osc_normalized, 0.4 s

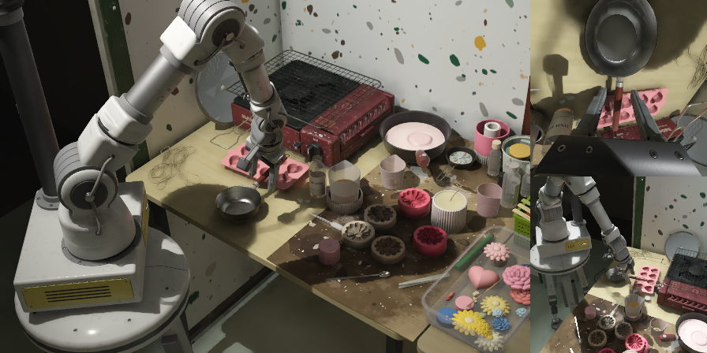R 331 302 42, -11 33 -94, -70 64 31, 45. Camera 328 -1160 1179, 1 79 -61, 100 -6 -7

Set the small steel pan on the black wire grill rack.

[0.001, 0.001, -0.002, 0.000, 0.000, 0.000, 0.99]
